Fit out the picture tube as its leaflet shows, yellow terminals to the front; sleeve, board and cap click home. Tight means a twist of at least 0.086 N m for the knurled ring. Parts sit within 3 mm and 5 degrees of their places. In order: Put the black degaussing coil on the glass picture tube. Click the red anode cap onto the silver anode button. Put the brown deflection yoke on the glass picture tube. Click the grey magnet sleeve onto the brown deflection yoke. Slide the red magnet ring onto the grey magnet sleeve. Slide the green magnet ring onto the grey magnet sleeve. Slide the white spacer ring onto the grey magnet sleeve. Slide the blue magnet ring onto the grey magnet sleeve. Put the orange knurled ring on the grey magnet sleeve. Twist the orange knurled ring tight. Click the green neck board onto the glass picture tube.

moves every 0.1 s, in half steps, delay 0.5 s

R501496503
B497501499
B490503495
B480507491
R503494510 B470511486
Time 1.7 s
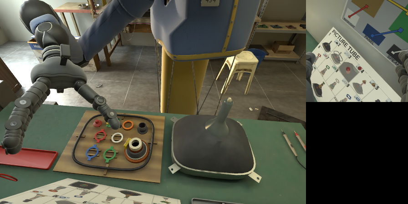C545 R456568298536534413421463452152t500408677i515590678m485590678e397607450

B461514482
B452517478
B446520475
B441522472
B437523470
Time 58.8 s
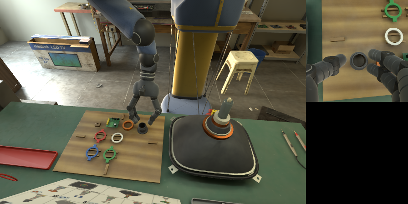C545 R487637361488588455403500525040t500468677i515530678m485530678e415507449

hold
hold
hold
R499514502
R496532501
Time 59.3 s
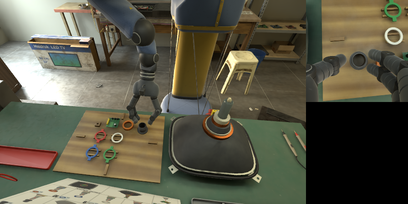C545 R487637361488588454403500525040t500468677i515530678m485530678e414507450

R496542501
R500536500
R501528503
R503516503
hold
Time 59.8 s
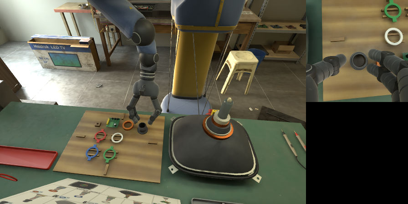C545 R487638361488588455403500525040t500468677i515530678m485530678e414508450

hold
hold
Rt500506500i500495500m500495500
hold
Rt500506500i500495500m500495500
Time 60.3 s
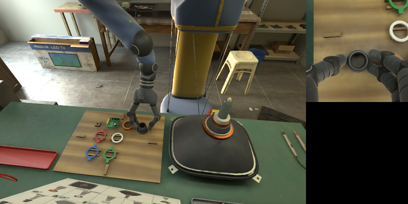C545 R486647361488588455403500525040t500468677i515530678m485530678e415513449

Rt500506500i500495500m500495500
Rt500501500i500500499m500499500
R502498501t500511496i500492497m500493498
Rt500521491i500484494m500485494
Rt500529487i500477492m500479492
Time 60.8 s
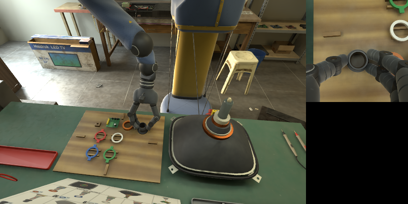C545 R486647361488588455403500525031t500473677i515527678m485526678e415513449

Rt500527488m500479492
hold
hold
R501484503
R504468501
R511440498e502464501
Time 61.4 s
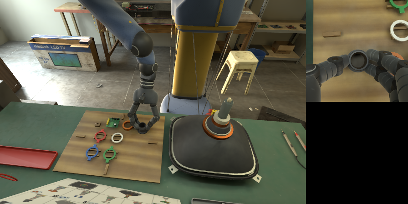C545 R486647361488588455403500525026t500476676i515525678m485525678e415513449

R523414493
R538398488
R552398484
R562400481
R567402479501500503500e549440458
R569404477e553436457
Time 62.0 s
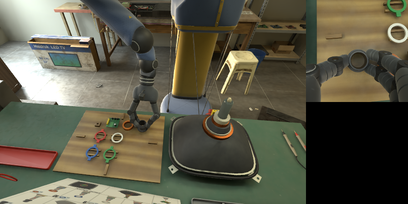C545 R487642361489588454403500525026t500476676i515525678m485524678e415510449

R569404477502500501500e554438461
R569404479
R569404479502500501500
R569404477
R571406478
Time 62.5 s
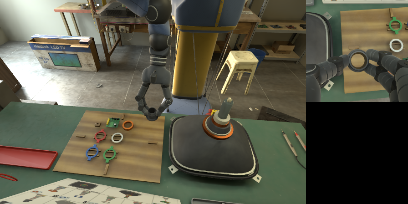C545 R499616356488588454403500525026t500476676i515525678m485524678e422495443

R572408476e564438474
R576412478502500501500e580414477
R583422474e590420474
R593434471e588448467
R600462467502500501500e592478456
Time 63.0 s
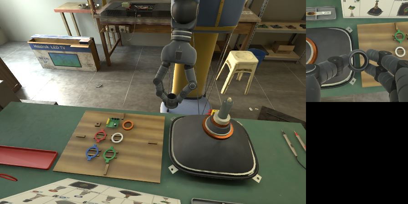C545 R517592350488589455403500525026t500476676i515525678m485524678e436479434

R603484466
R586510473
R561522483
R532518494
hold
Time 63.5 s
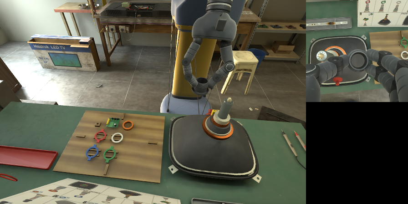C545 R538571343488589456403499525026t500476676i515525678m485524678e457460426

hold
hold
hold
hold
R504498499
